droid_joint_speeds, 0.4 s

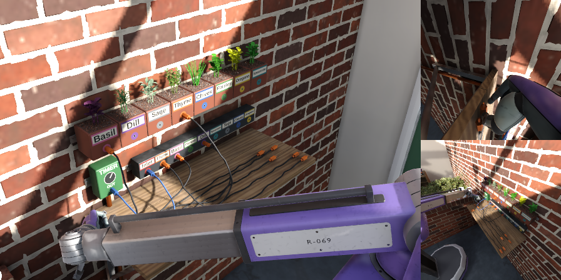R joints -33 73 286 -64 -76 32, 769 245 18, -4 -82 -57, 100 -2 -4, 6, tips 15 29 122, 15 65 123, 6 36 87, -9 32 78, -18 32 70. Torso joints 709. Base. Camera -41 696 878, 58 -62 -53, -73 -68 0

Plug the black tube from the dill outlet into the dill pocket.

[0.03, 0.00, 0.014, -0.01, 0.03, -0.01, 0.93, 0.000, 0.000, 0.000, 0.000, 0.000, 0.000, 0.000, 0.000, 0.000, 0.000, 0.000, 0.000, 0.000, 0.000, 0.000, 0.000, 0.000, 0.000, 0.000]
